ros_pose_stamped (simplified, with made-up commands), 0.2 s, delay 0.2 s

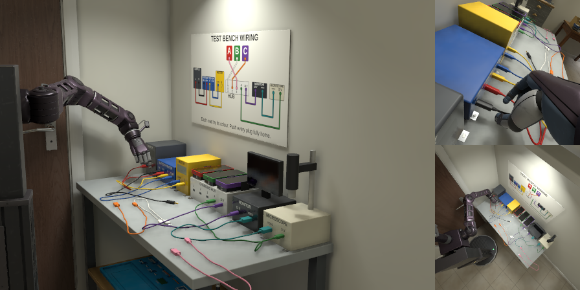R 410 -519 72, 14 -28 -95, -98 -19 -9, 10, tips 13 23 104, 13 55 105, 6 36 62, -8 34 55, -18 34 50. Base. Camera -1525 -299 523, 95 -25 -19, -25 -97 0
pose: {position: {x: 0.4102, y: -0.5189, z: 0.0716}, orientation: {x: 0.757, y: -0.635, z: 0.144, w: 0.063}}
gripper: {position: 0.0097}
thumb: {thumb_x: 0.0127, thumb_y: 0.0234, thumb_z: 0.1040}
index: {index_x: 0.0131, index_y: 0.0551, index_z: 0.1052}
middle: {middle_x: 0.0056, middle_y: 0.0363, middle_z: 0.0620}
ring: {ring_x: -0.0083, ring_y: 0.0340, ring_z: 0.0552}
little: {little_x: -0.0178, little_y: 0.0336, little_z: 0.0496}
base: {forward: 0.0000, left: 0.0000, turn_left: 0.000}

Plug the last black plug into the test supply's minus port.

pose: {position: {x: 0.3990, y: -0.4764, z: 0.1178}, orientation: {x: 0.795, y: -0.586, z: 0.148, w: 0.055}}
gripper: {position: 0.0095}
thumb: {thumb_x: 0.0126, thumb_y: 0.0235, thumb_z: 0.1040}
index: {index_x: 0.0127, index_y: 0.0556, index_z: 0.1056}
middle: {middle_x: 0.0055, middle_y: 0.0363, middle_z: 0.0619}
little: {little_x: -0.0179, little_y: 0.0325, little_z: 0.0506}
base: {forward: 0.0001, left: 0.0000, turn_left: 0.000}
